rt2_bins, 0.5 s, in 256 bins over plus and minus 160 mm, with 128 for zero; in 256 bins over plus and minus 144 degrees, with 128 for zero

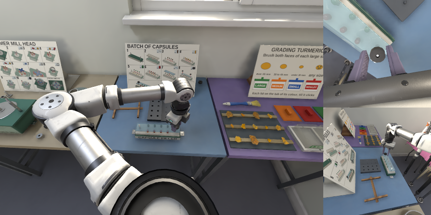R 593 -49 73, 0 0 -100, 82 -57 0, 34. Base. Camera 248 4 604, 65 3 -76, 5 -100 0

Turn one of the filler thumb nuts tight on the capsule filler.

0 129 128 128 128 128 182 175 128 128 128
